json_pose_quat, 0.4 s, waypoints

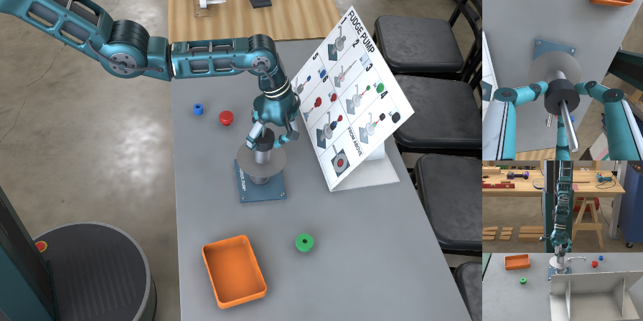R 585 -187 961, -19 11 -98, -82 52 22, 49, tips 0 -36 152, 27 15 151, -28 16 151. Base. Camera 232 -889 1817, 25 59 -77, 93 -37 2
{"arm": {"position": [0.585, -0.187, 0.961], "rotation": [0.057, 0.480, -0.870, -0.096], "gripper": 0.049, "thumb": [0.000, -0.036, 0.152], "index": [0.027, 0.015, 0.151], "middle": [-0.028, 0.016, 0.151]}, "base": [0.000, 0.000, 0.000]}

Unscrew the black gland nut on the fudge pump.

{"arm": {"position": [0.584, -0.187, 0.963], "rotation": [0.056, 0.479, -0.871, -0.097], "gripper": 0.037, "thumb": [0.000, -0.037, 0.152], "index": [0.028, 0.015, 0.151], "middle": [-0.028, 0.016, 0.152]}}
